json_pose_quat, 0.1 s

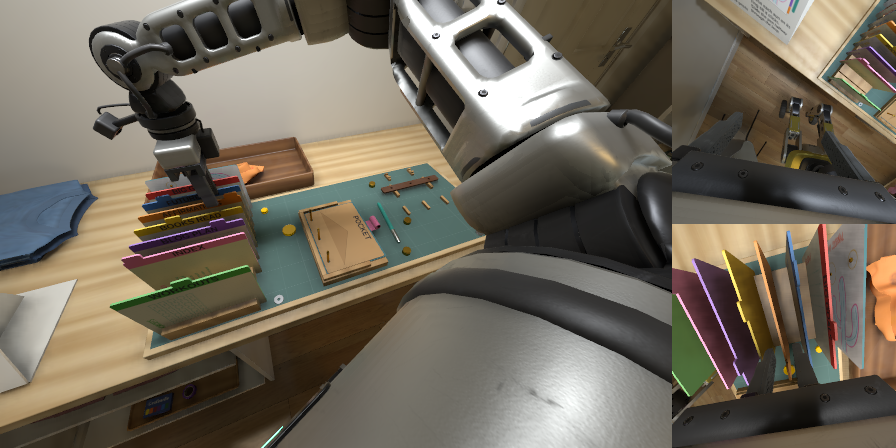R 495 -89 158, 0 0 -100, 93 -36 0, 25. L 298 248 363, 0 0 -100, 0 -100 0, 110. Base. Head -41 48. Camera 99 -52 428, 51 -45 -74, -66 -75 0
{"right": {"position": [0.495, -0.089, 0.158], "rotation": [0.000, -0.825, -0.565, -0.001], "gripper": 0.025}, "left": {"position": [0.298, 0.248, 0.363], "rotation": [0.001, 1.000, 0.000, 0.000], "gripper": 0.110}, "base": [0.000, 0.000, 0.000], "head": [-0.722, 0.830]}

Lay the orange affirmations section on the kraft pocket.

{"right": {"position": [0.496, -0.089, 0.140], "rotation": [0.000, -0.826, -0.563, -0.002]}, "left": {"position": [0.298, 0.249, 0.364]}}
